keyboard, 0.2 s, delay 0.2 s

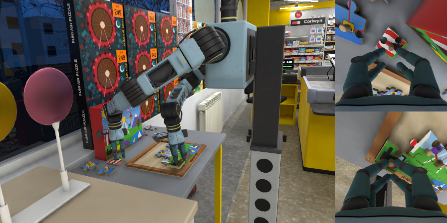R 30 462 980, 14 99 3, -19 0 98, 7, tips 19 -11 130, 19 12 131, -19 4 130, -19 -7 130. L -249 477 1084, 5 100 1, -19 0 98, 21, tips 18 18 131, 19 -19 131, -19 -21 131, -19 21 131. Base. Camera 518, -1 25 97, 100 5 0

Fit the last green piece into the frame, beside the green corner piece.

R> f5 x7 L> f2 x21 thumb 0 -3 0 index 0 3 0 middle 0 4 0 ring 0 -4 0
